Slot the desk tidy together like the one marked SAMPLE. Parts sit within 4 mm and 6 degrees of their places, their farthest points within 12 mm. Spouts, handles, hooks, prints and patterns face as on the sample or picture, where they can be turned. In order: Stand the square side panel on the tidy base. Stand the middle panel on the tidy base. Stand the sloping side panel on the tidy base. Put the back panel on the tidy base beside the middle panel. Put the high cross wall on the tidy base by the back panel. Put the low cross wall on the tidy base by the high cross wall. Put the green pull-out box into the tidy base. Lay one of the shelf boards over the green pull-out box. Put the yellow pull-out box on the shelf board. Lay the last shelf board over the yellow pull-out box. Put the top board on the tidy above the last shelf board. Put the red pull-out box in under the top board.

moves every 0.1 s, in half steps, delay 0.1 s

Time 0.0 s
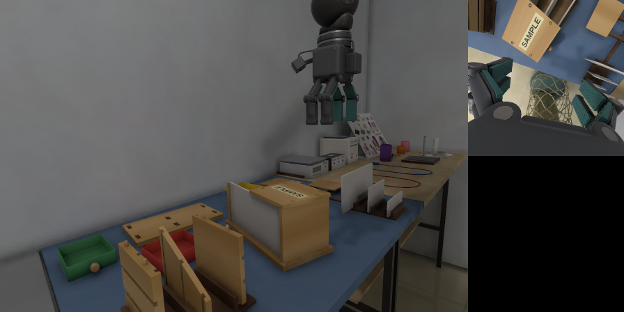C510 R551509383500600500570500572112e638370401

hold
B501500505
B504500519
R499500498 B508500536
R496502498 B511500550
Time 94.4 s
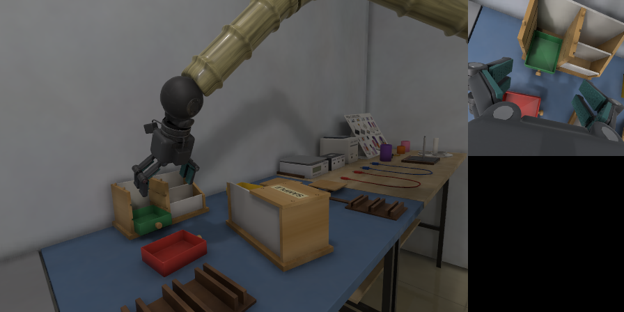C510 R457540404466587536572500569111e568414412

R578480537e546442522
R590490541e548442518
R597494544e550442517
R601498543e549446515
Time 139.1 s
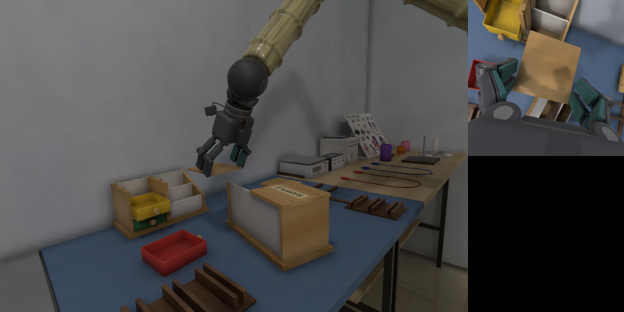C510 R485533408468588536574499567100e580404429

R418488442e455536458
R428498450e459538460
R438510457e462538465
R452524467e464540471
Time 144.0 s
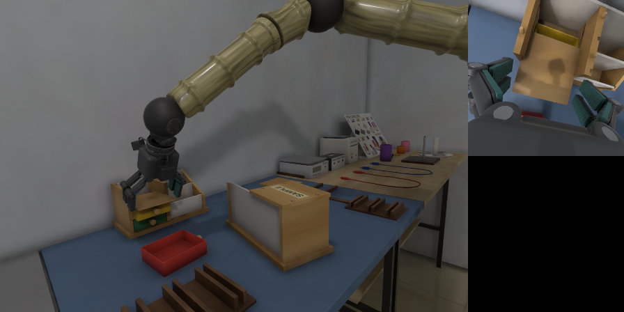C510 R444553408469589535574499568111e558438422

R524504472476500478500
R532504464467500472500e504542553
R535504462464500468500e503550551
R533504463466500470500e497552538
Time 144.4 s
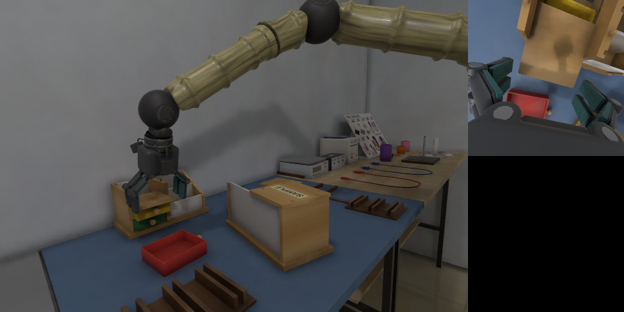C510 R450553401486598516574500568111e559443430

R525504469472500476500
R516502480482500483460
R508500490492500491460
R503500498498500497460
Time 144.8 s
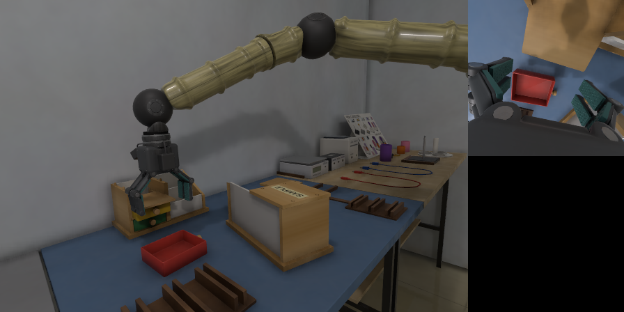C510 R455554396502600499573500568100e559452436

R502500499499500498460
R502500499500500500464
hold
hold
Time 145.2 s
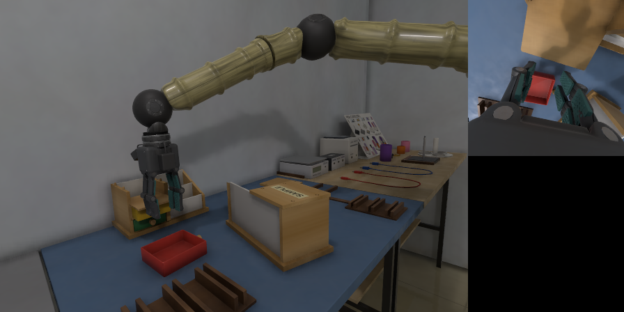C510 R455554396502600498573500568040e559452436

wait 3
R498500501
R489500509
R480500521
R473500528
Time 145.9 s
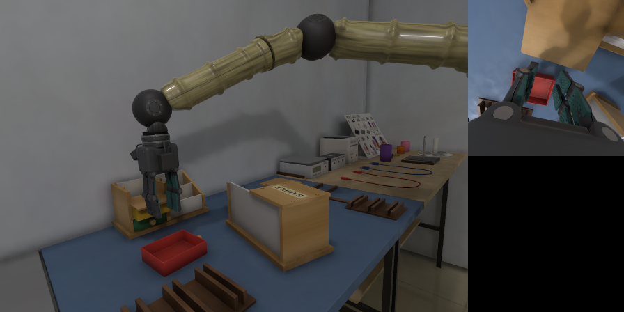C510 R454554397502600498573500568039e558453436

R472500531
R470500534
R470500534e492528496
R472500531
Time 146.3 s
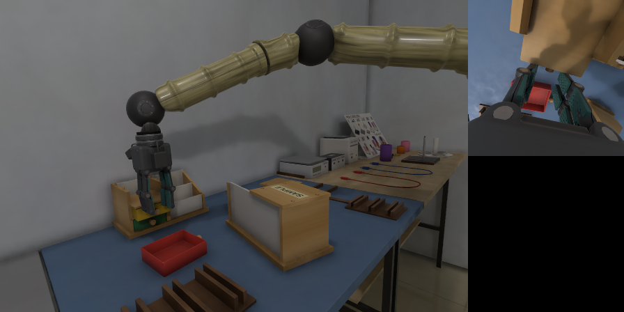C510 R448554404502600498574499568039e556459434

R476500526
R483498518
R489500512
R494500509
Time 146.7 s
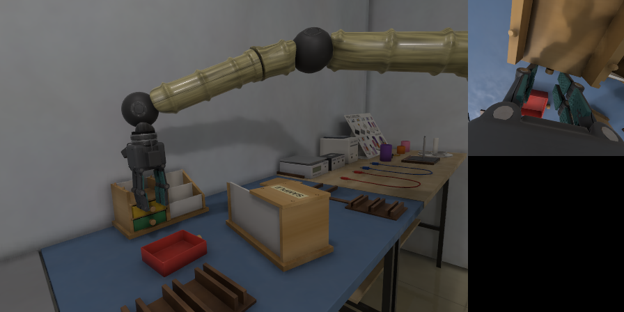C510 R443554408502600498574500568039e555463432

hold
hold
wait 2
R511492488
R522482476
